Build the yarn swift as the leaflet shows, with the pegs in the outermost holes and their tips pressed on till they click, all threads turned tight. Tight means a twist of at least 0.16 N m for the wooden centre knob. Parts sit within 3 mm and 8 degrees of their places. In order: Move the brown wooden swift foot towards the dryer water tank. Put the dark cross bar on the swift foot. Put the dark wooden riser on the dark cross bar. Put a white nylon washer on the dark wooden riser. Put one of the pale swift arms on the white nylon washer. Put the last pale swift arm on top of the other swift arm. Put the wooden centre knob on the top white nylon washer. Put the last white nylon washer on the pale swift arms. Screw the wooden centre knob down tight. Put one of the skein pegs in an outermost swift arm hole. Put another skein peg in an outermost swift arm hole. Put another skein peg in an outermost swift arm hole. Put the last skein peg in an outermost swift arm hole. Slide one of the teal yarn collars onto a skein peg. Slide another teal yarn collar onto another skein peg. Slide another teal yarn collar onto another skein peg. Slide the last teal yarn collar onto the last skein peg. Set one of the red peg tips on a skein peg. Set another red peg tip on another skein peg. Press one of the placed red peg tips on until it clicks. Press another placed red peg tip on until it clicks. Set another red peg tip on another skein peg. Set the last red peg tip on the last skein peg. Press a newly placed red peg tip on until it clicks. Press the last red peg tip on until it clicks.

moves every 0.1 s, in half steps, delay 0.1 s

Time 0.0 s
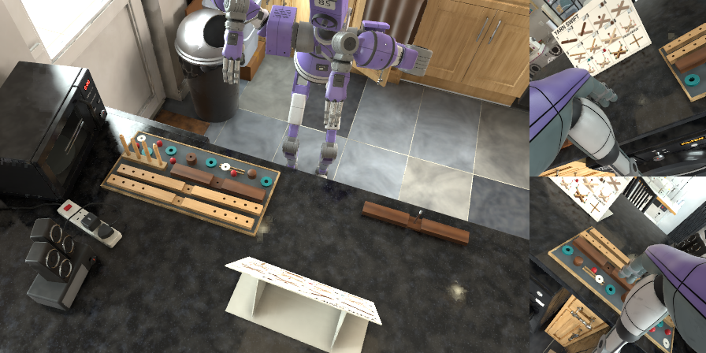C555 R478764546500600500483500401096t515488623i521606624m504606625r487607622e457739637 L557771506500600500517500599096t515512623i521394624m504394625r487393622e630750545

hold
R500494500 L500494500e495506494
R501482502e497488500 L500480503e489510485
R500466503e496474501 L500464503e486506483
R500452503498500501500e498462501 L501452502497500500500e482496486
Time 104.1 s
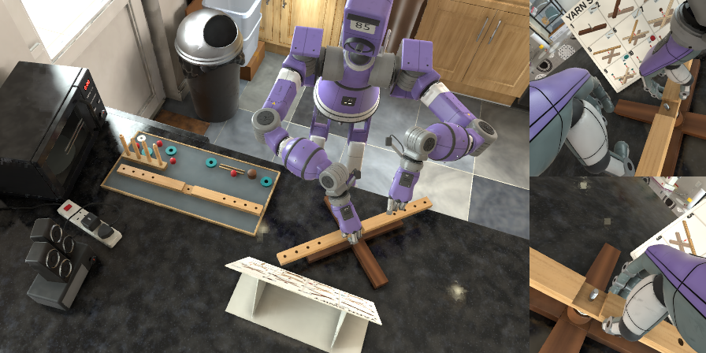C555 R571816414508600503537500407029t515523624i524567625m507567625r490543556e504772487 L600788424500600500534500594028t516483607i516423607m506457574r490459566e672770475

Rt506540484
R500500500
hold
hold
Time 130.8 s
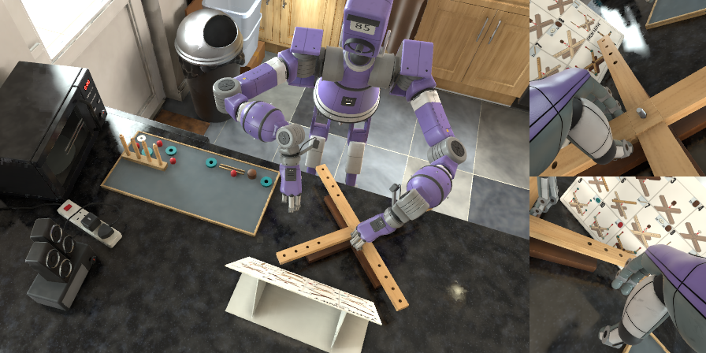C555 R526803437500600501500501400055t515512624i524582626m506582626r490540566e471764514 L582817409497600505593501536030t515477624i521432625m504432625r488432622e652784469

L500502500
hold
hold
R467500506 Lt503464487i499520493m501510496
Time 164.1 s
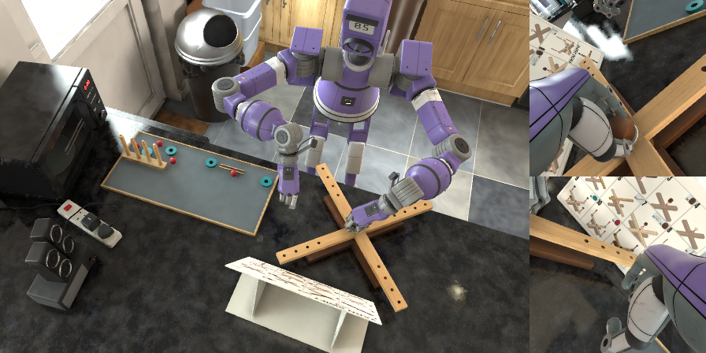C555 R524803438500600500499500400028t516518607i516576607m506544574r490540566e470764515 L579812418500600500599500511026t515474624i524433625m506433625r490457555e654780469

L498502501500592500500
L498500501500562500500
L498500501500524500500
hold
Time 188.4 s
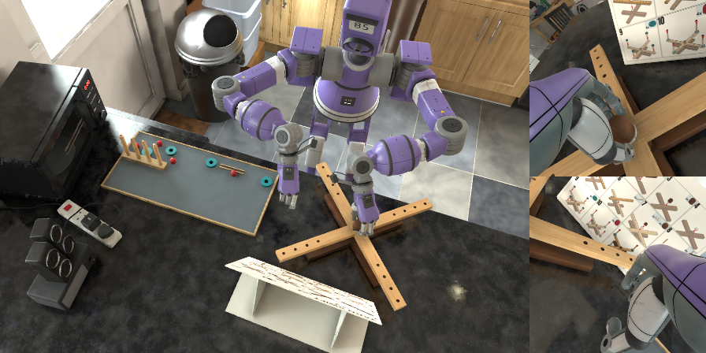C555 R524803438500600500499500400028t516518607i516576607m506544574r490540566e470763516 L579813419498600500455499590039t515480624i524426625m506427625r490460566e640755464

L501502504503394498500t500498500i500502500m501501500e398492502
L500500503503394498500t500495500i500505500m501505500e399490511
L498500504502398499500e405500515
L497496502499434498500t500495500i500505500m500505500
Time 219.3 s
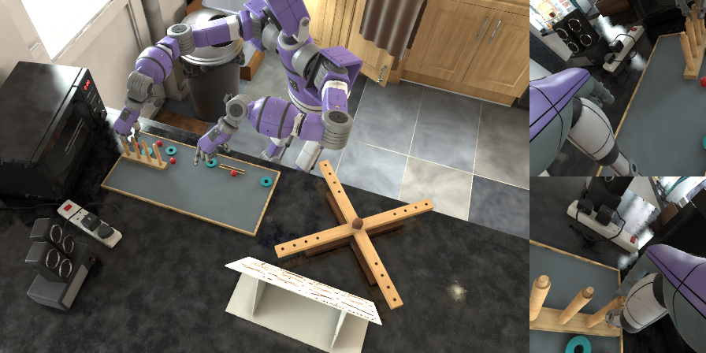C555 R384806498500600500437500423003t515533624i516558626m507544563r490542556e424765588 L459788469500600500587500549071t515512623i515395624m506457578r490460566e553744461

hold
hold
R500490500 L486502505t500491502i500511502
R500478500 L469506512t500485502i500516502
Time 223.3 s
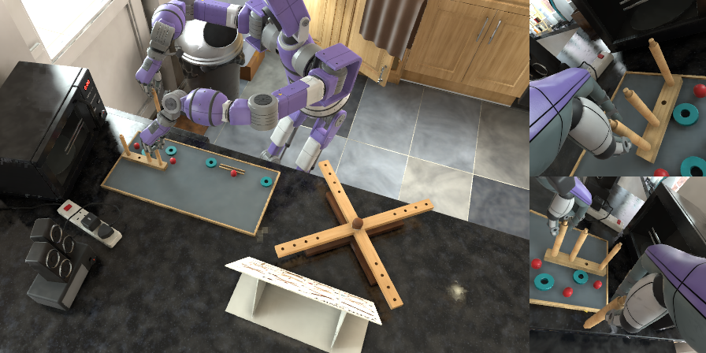C555 R400788540500600500435500424003t515533624i516558626m507545563r490543555e423759632 L406806490500600500586500551009t515470625i515435625m506456574r490460566e501753486

Lt500495500i500505500
Lt500495500i500505500
Lt500498499i500503499
Rt503511497 Lt501494497i501507497m500500499r500500498
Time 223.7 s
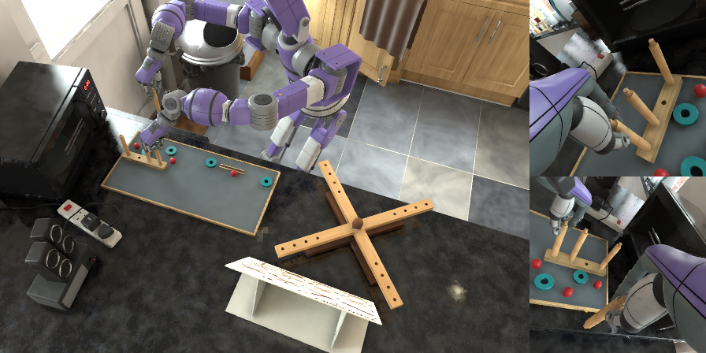C555 R400788540500600500435500424003t515533624i516558626m507545563r490543555e423759632 L406806490500600500586500551003t515466625i515439626m506456574r490460566e501753486

Lt502490496i502510496m500500497r500500497
Li501509497
Lt501490497m500500497r500500497
Rt500511497 Lm500500497r500500497
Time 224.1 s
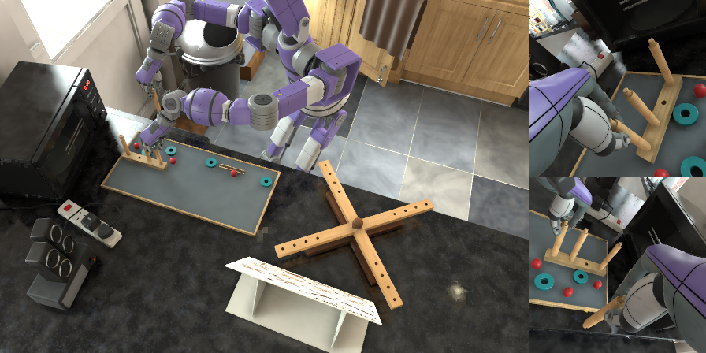C555 R400788540500600500435500424003t516533624i516558626m507545563r490543555e423759632 L406806490500600500586500551002t515466624i516441625m506456572r490460563e501753486

Lm500500497
R498498494 L500498500m500500497r500500497
R489490468 L500490500
R481482440e487482438 L502480499m500500497r500499497
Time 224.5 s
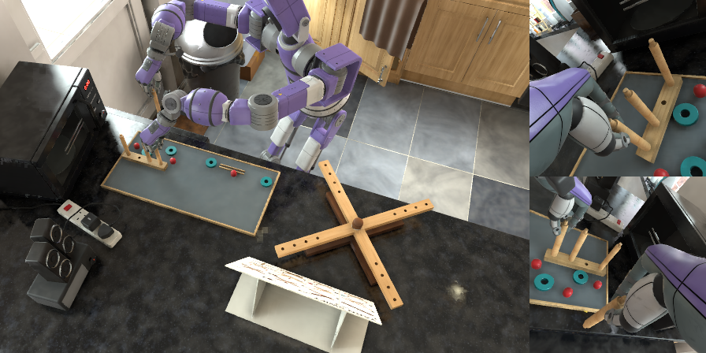C555 R400788540500600500435500424003t516534625i516558626m507545563r490543555e423759631 L406806490500600500586500551002t515466624i516440625m506456569r490460561e501753486

R478478425 L505460496
R478478429 L513442493
R488486459 L529434486m500500497r500499499e529460482
R498494487 L551436478e547456466
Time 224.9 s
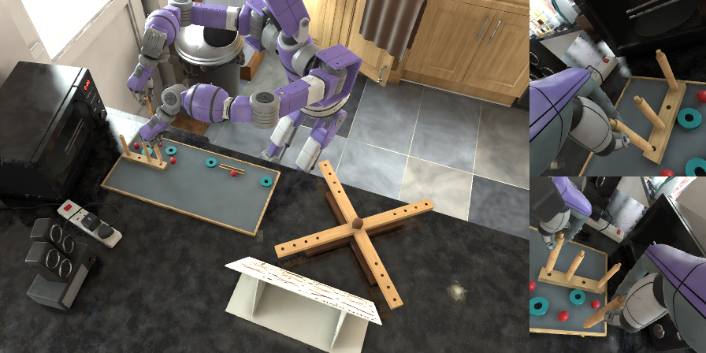C555 R395784526501600500435500424003t516534625i516558626m507545563r490543555e421756617 L407798489500600500586500551002t515466624i516440625m506456566r490459557e502749485

L569444470
L582454463m500499499r499499499
L587452460500502497500
L588456461
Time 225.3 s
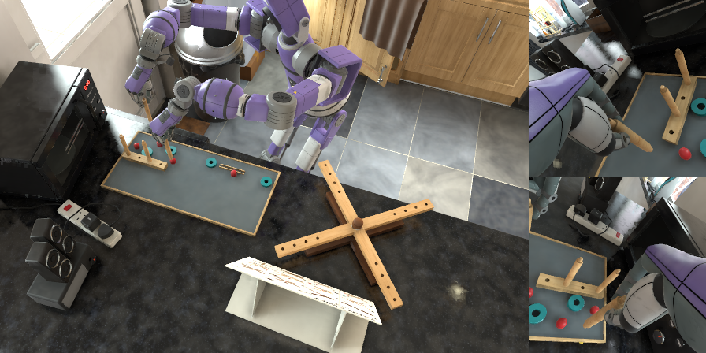C555 R395783524500600500435500424003t516534625i516558626m507545563r490543555e421755615 L421785483499600499586501551002t515466624i516440625m506456563r490458557e516741475

L586460462e582484463
L587468460e585486468
L590478457e591498469
L596492455e595508471
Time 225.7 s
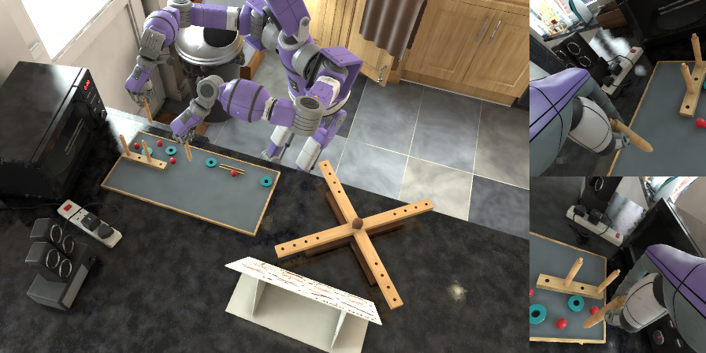C555 R395783524500600500435500424003t516534625i516558626m507545563r490543555e421755615 L438777476500600499586501550003t515466624i516440625m507455563r489457556e534737467

L596498455e596516475
L594500457502502499500e596518483
Rt500510497 L591504459
L585502461
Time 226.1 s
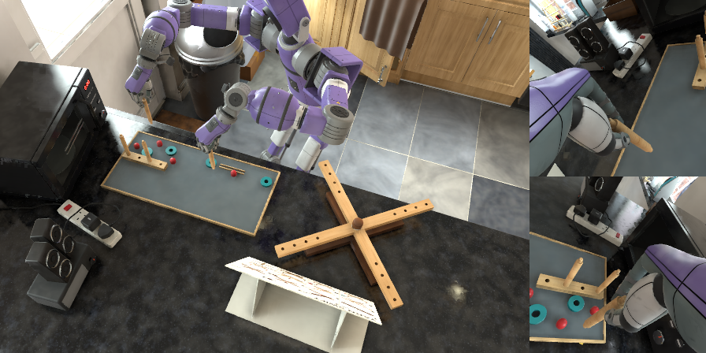C555 R395783524500600500435500424003t516534625i516558626m507545563r490543555e421755615 L461775465500600500587500550003t515466624i516440625m507455563r489457556e555740462

L563502472
L542502482
L519502492
L505500496
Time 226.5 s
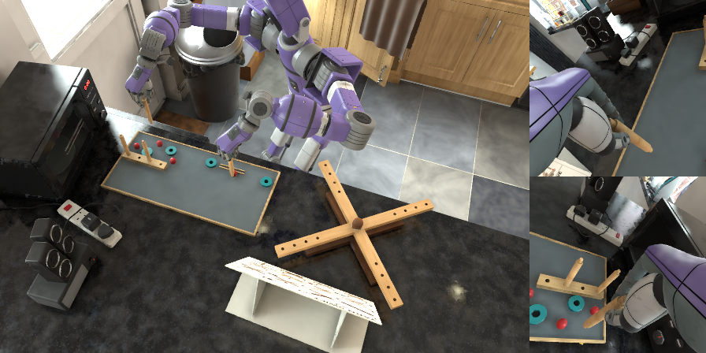C555 R395783524500600500435500424003t515534624i516558626m507545563r490543555e421755615 L476775459500600500587500550003t515465624i516440625m507455563r489457556e570745461

hold
hold
B500502503
B499505511
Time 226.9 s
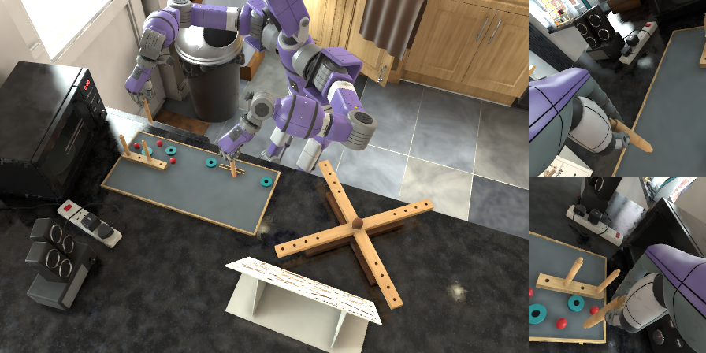C555 R395783524500600500435500424003t515534624i516558626m507545563r490543555e421755615 L476775458500600500587500550003t515465624i516440625m507455563r489457556e570745461

B499509523
B498513535
B497517546
B496521555
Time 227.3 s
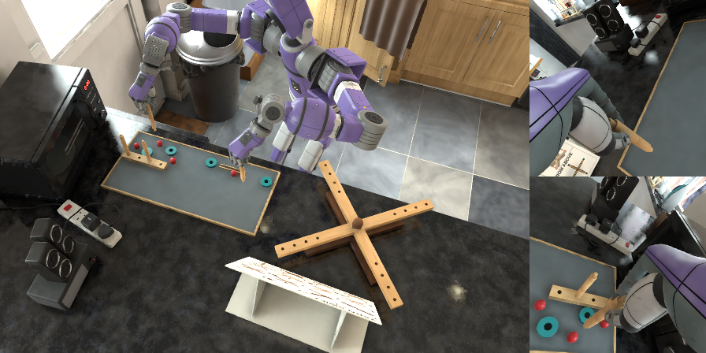C555 R402783513500600499440500420003t515534624i516558626m507545563r490543555e421755605 L487775452500600500583500555003t515465624i516440625m507455563r489457556e581745461

B496523563
B496525568
R500500500 B495527572
B495529576
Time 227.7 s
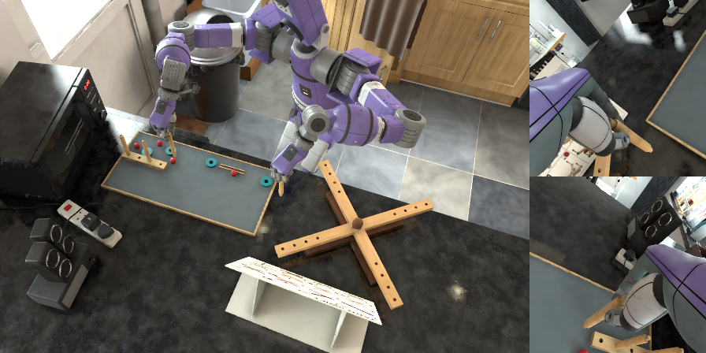C555 R425783481500600500456500410003t515534624i516558626m507545563r490543555e427755576 L520775438500600500572500570003t515465624i516440625m507455563r489457556e611745464

Rt499510497 B495528575
B495527573
B495526568
B495524565
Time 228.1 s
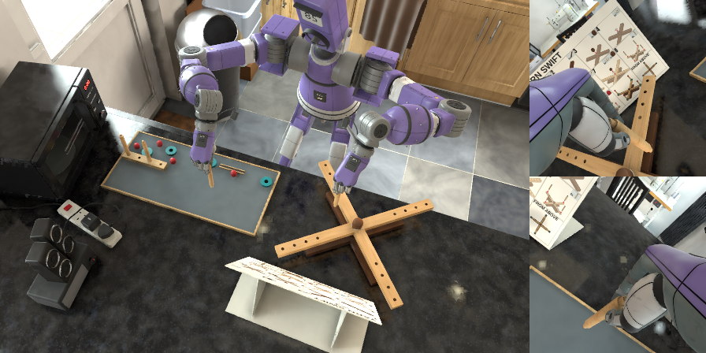C555 R462783450500600500478500403003t514534624i516558626m507545563r490543555e442755542 L564776430500600500554500584003t515465624i516440625m507455563r489457556e646745476

B496521558
B497518549
B498515538
B499510527
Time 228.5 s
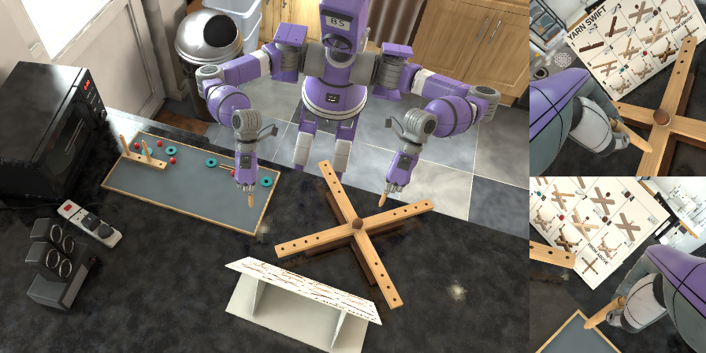C555 R495783432500600500495500400003t514534624i516558626m507545563r490543555e458755519 L599775431500600500538500593003t515465624i516440625m507455563r489457556e671745491

Rt502510497 B499505514
hold
hold
hold
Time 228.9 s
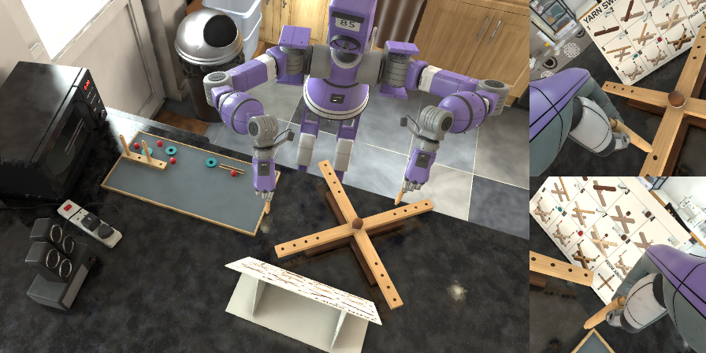C555 R505783428500600500501500400003t514534624i516558626m507545563r490543555e464755513 L609775432500600500533500595003t515465624i516440625m507455563r489457556e678745496

hold
hold
hold
hold
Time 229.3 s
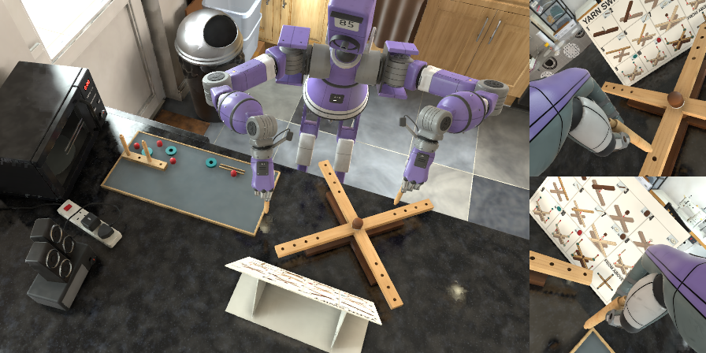C555 R504783428500600500501500400003t514534624i516558626m507545563r490543555e464755513 L609775432500600500533500594003t515465624i516440625m507455563r489457556e678745496

R505502486 L514504505
R514502468 L534510510
R526504444 L561518516
R533504427 L580522521
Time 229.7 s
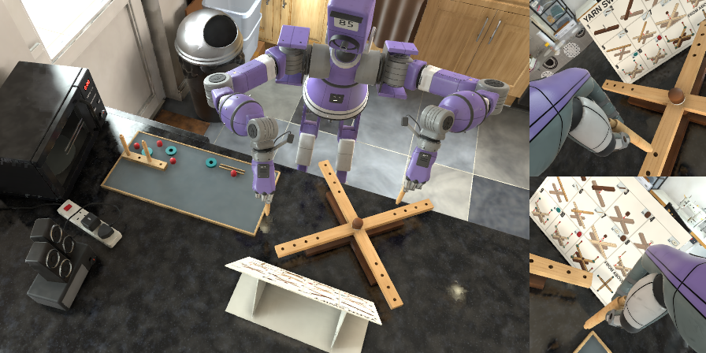C555 R505783425500600500501500400003t514534624i516558626m507545563r490543555e466755511 L612776433500600500533500594003t515465624i516440625m507455563r489457556e680746498

R536506417 L589526524
R537508414500500500500 L592528528502502499500
R534512424 L579528524
R525514442 L562528517
